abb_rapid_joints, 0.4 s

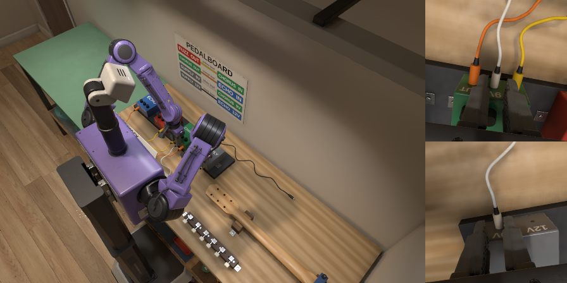R joints 134 -5 36 114 -35 -37 75, 381 -31 940, 0 0 -100, -7 100 0, 21. L joints 137 18 23 130 -58 -36 85, 366 160 937, 0 0 -100, -9 100 0, 21. Torso joints 823. Base. Camera -99 -709 2214, 38 47 -80, 77 -63 -1
T_ROB_R: MoveAbsJ [134.1,-4.9,35.7,114.4,-34.9,-37.2,74.5], vmax, fine, tool0;
T_ROB_R: g_MoveTo 20.7;
T_ROB_L: MoveAbsJ [137.5,17.8,23.4,129.7,-57.9,-35.8,84.9], vmax, fine, tool0;
T_ROB_L: g_MoveTo 20.7;
Set_torso [823.4];
Set_base [0.0,0.0,0.0];

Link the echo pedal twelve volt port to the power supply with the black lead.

T_ROB_R: MoveAbsJ [141.0,3.8,35.7,117.0,-28.9,-45.1,75.7], vmax, fine, tool0;
T_ROB_L: MoveAbsJ [145.1,22.5,26.0,129.4,-44.8,-45.8,84.6], vmax, fine, tool0;
Set_base [0.1,0.0,0.0];
